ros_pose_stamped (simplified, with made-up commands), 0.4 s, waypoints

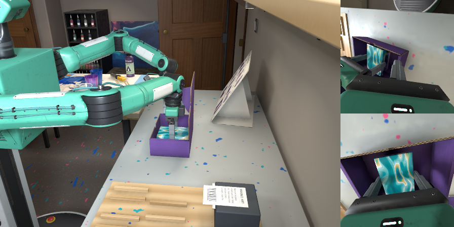R 620 134 52, 0 0 -100, 0 100 0, 89. L 570 259 87, 0 -47 -88, -2 88 -47, 0. Base. Camera 749 -879 598, -13 90 -41, 99 13 -2
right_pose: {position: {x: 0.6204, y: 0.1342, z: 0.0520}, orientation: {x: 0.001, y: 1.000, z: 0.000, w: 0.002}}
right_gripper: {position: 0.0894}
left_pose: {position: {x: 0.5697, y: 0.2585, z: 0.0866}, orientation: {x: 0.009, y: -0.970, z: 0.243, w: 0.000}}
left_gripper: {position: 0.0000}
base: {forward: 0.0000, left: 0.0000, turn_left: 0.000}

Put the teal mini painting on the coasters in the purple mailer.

right_pose: {position: {x: 0.6215, y: 0.1349, z: 0.0358}, orientation: {x: 0.001, y: 1.000, z: 0.000, w: 0.003}}
right_gripper: {position: 0.1014}
left_pose: {position: {x: 0.5699, y: 0.2590, z: 0.0804}, orientation: {x: 0.010, y: -0.971, z: 0.240, w: 0.001}}
left_gripper: {position: 0.0003}
base: {forward: 0.0000, left: 0.0001, turn_left: 0.000}
